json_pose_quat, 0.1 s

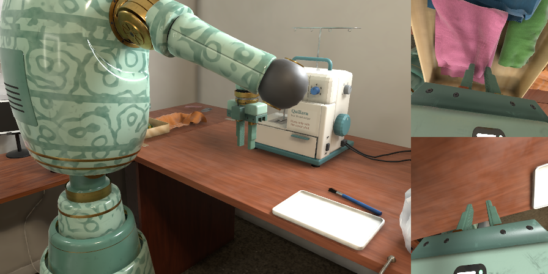R 351 -285 105, 1 -2 -100, -5 -100 2, 30. L 335 272 35, -1 0 -100, 100 1 -1, 24. Base. Camera -355 -870 416, 65 69 -31, 73 -68 0
{"right": {"position": [0.351, -0.285, 0.105], "rotation": [0.009, 1.000, -0.023, 0.006], "gripper": 0.030}, "left": {"position": [0.335, 0.272, 0.035], "rotation": [0.003, -0.703, -0.711, 0.002], "gripper": 0.024}, "base": [0.000, 0.000, 0.000]}

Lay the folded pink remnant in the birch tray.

{"left": {"gripper": 0.022}}
